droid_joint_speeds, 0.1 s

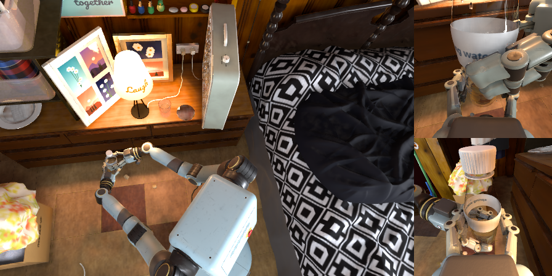R joints 44 -6 60 72 -48 -78, 728 -7 528, 61 77 -21, 76 -64 -11, 59. L joints 53 -8 39 64 -49 -95, 731 -25 464, 49 -78 -40, -86 -50 -9, 56. Torso joints 125. Camera 124 183 1942, 16 -41 -90, -83 -55 10

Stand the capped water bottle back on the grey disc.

[0.00, 0.00, 0.00, 0.00, 0.00, 0.00, 0.46, 0.00, 0.00, 0.00, 0.00, 0.00, 0.00, 0.50, 0.000]
